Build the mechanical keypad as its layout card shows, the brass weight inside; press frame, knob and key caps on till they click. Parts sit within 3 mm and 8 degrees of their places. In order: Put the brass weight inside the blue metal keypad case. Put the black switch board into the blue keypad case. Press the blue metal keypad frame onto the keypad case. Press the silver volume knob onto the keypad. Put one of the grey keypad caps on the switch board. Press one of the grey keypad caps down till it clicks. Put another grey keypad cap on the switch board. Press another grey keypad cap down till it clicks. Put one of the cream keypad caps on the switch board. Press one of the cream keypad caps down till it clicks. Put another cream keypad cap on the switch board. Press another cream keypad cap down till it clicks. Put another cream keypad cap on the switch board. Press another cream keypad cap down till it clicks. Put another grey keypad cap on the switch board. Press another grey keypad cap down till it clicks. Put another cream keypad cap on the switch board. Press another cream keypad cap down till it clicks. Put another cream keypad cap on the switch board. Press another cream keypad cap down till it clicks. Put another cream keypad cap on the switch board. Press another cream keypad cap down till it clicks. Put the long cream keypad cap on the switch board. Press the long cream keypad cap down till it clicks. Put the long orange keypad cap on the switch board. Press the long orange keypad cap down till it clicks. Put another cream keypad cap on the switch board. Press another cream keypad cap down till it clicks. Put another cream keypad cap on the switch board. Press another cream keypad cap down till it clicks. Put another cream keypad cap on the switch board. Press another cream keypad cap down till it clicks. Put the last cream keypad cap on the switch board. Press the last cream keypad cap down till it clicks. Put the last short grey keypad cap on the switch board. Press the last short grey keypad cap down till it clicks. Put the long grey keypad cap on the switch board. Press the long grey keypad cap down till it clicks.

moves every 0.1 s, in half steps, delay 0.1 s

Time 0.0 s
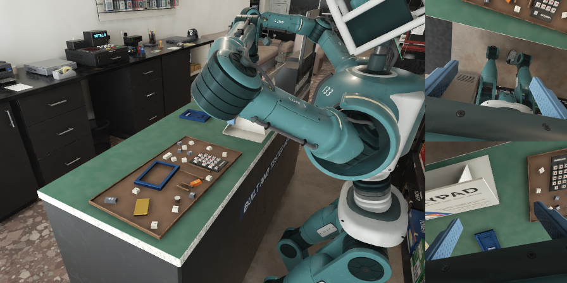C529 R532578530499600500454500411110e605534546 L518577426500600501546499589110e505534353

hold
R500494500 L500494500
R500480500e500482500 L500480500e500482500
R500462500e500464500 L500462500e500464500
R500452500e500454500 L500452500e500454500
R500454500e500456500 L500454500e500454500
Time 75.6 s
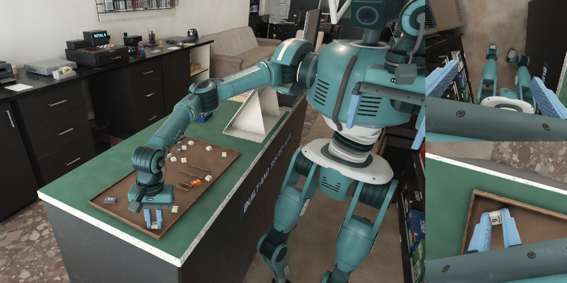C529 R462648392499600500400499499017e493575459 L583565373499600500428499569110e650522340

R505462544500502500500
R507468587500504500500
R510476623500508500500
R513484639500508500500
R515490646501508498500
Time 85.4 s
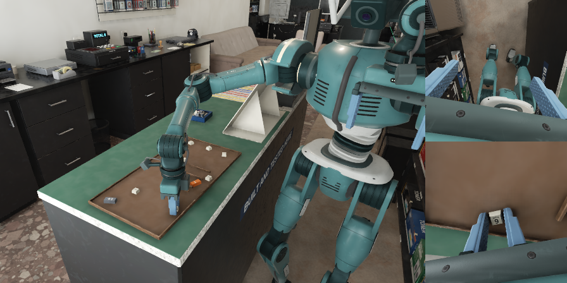C529 R474648409499600500509500600025e488576482 L583565373499600500428499569110e650522340

R500502500500500500484
hold
hold
R500502500
R500500500
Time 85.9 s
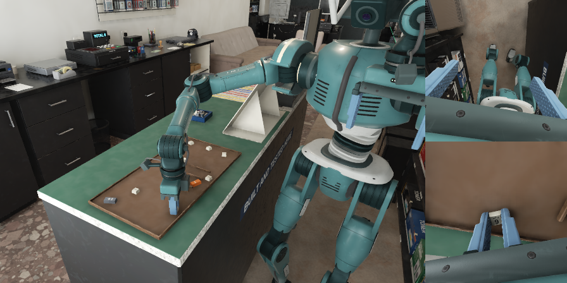C529 R474648409499600499509501600017e488576482 L583565373499600500428499569110e650522340

R500486500
R499470508
R499462542500502500500
R501468587500506500500
R500476620
R503484638501506498500
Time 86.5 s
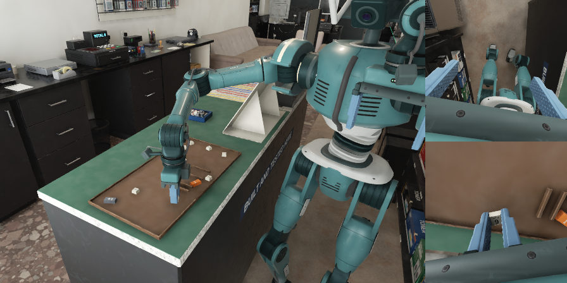C529 R474642418499600499510501599017e487573491 L583565373499600500428499569110e650522340

R503490642501508498500
R503492644501508498500
R503492644501506498500
R503494644503506499500
R503496644503508499500
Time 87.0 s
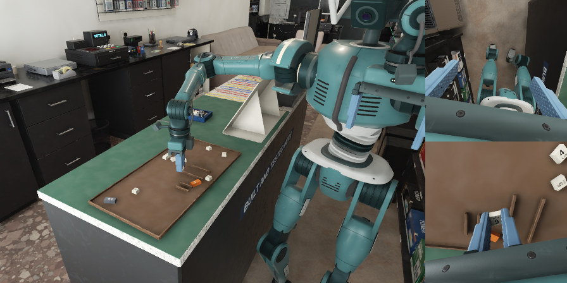C529 R474639454499600499516501599017e495565525 L583565373499600500428499569110e650522340

R503496644501508498500
R505496645500508500500
R503494644500506500500e585456574
R503494644500506500500e585464562
R503496642500508500500e582464550
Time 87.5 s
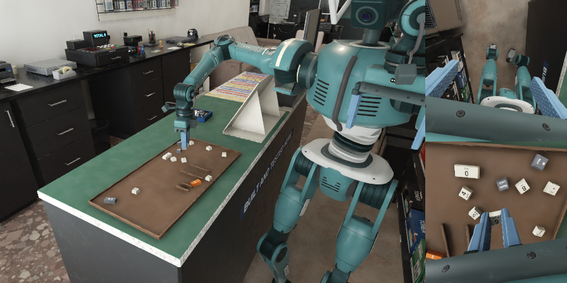C529 R475637492500600500523500597017e514552549 L583565373499600500428499569110e650522340

R503498644503508499500e575468540
R503498644503506499500e568474531
R502496642500506500500e563480525
R503498644500508500500e554488520
R503498642500508500500e546496515
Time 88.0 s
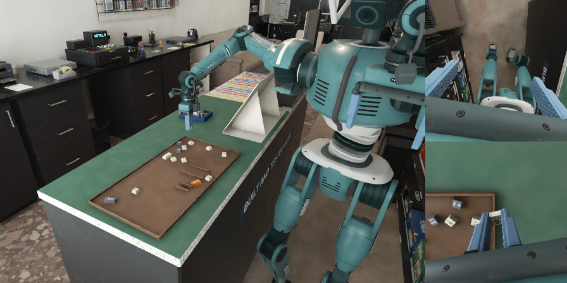C529 R475637530500600500529500596017e534545560 L583565373499600500428499569110e650522340

R503498642500506500500e534502511
R503498642502506501500e527508509
R502500640502506501500e513516506
R503502632500506500500e501526504
R502504614500506500500
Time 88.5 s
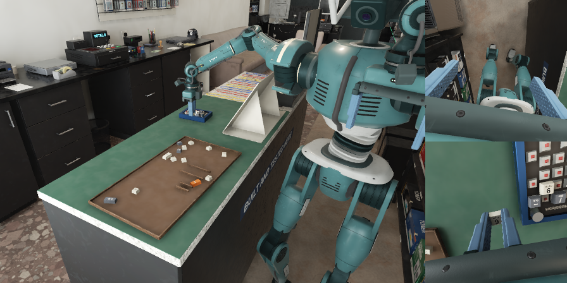C529 R476636568500600500535500594017e542546563 L583565373499600500428499569110e650522340

R501506580
R499508548502502501500
R499506521
hold
hold
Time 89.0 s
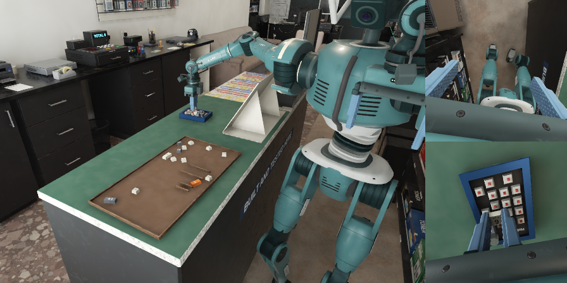C529 R476638587500600500538500592017e540551563 L583565373499600500428499569110e650522340

hold
R493508502
R489516503
R489522501
R496520501
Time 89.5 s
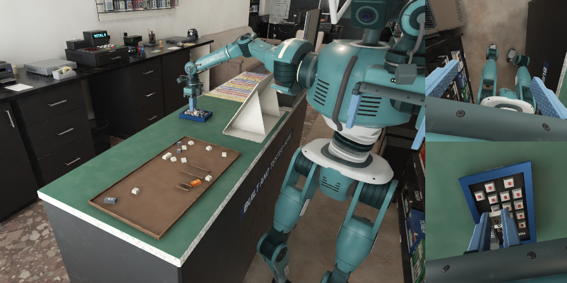C529 R474640587500600500538500592017e538553562 L583565373499600500428499569110e650522340

R498514499
R500506500500500500510
R500502500500500500505
hold
hold
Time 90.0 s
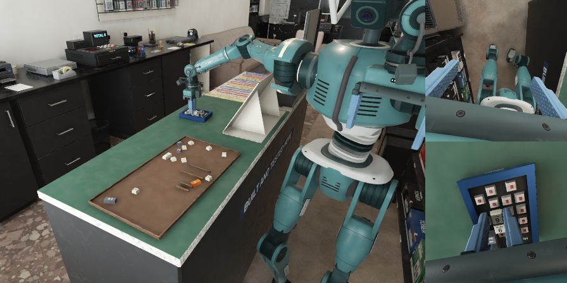C529 R474642587499600500538500592022e537554562 L583565373499600500428499569110e650522340

R500500500
R500490500
R500480500
R500482500
R500492500
hold
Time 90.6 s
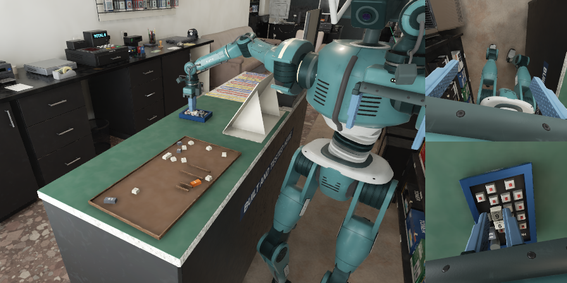C529 R474639587499600500538500592022e538553562 L583565373499600500428499569110e650522340

hold
R500500500500500500485
hold
hold
hold
hold
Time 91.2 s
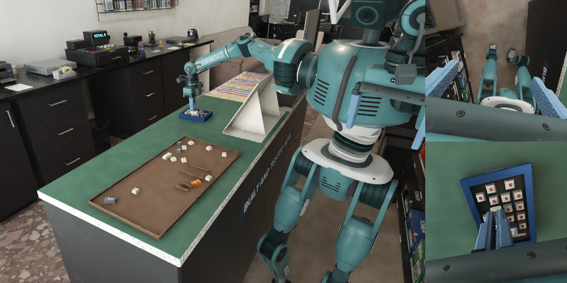C529 R474639587500600500538500592004e538552562 L583565373499600500428499569110e650522340

hold
R500504500
R500510500
R500516500
R500518500
R500522500
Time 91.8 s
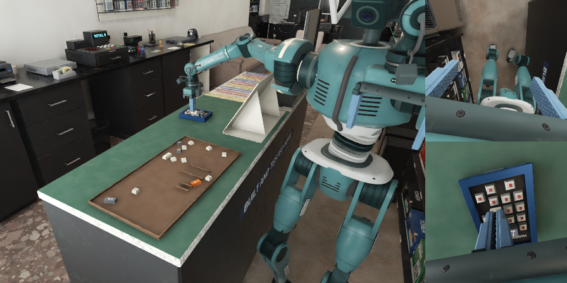C529 R474641587499600501538500592004e537553562 L583565373499600500428499569110e650522340

hold
hold
hold
R498506499
R499492496
R499478466500494500500e520480504
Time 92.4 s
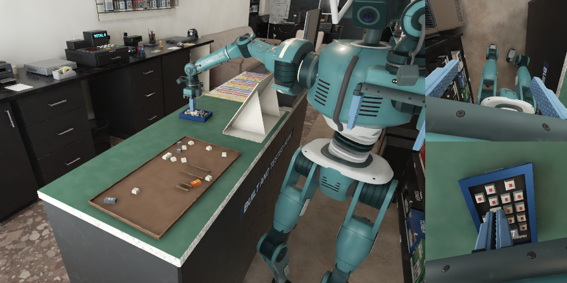C529 R474641587500600500538500592004e537553562 L583565373499600500428499569110e650522340

R500468430500488500521e523472506
R500476397500482500500e516470503
R499492375500478500500e509470499
R498502365500476500500e495482496
R499504363500476500500e485486493
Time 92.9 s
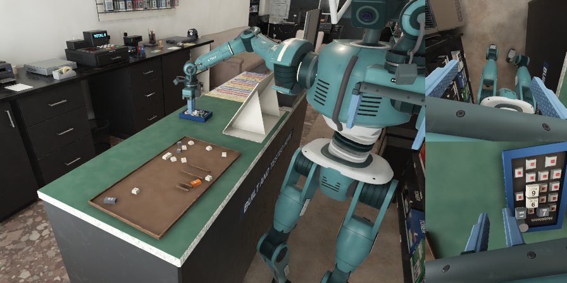C529 R474636567499600500527500596025e541546562 L583565373499600500428499569110e650522340

R499504363498476499500e472496491
R499506363499476497500e464502488
R497506362500478500500e454510485
R499506363500478500500
R499506363498476499500
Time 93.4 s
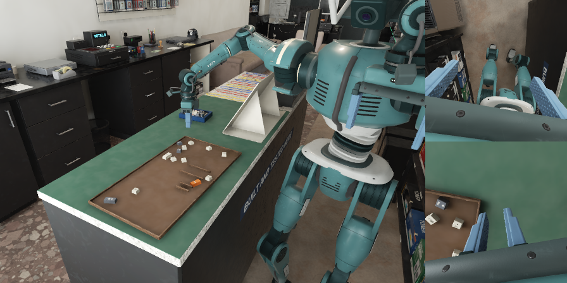C529 R474637527499600501504499600025e531546558 L583565373499600500428500569110e650522340

R499508363498476499500
R499510363500476500500
R498512365500478500500
R499514375498478499500
R499516394498482499500
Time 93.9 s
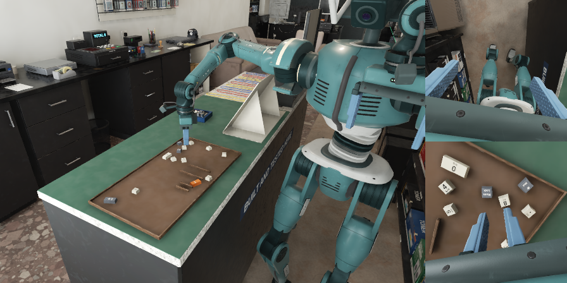C529 R474639495500600500484500599025e515552550 L583565373499600500428499569110e650522340

R500518429500488500500
R501520460499494502500
R499512485
hold
hold
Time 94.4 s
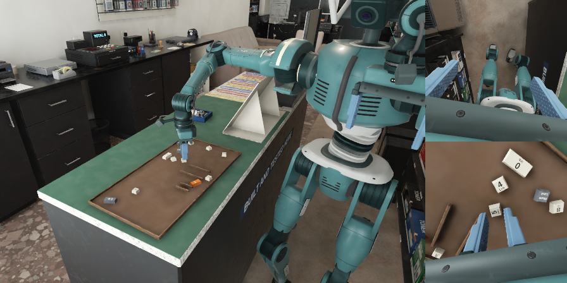C529 R474643478499600500475500597025e505558540 L583565373499600500428499569110e650522340

R500510500498498499500
R498518499
R498524499501498498500
R500522500
R500514500
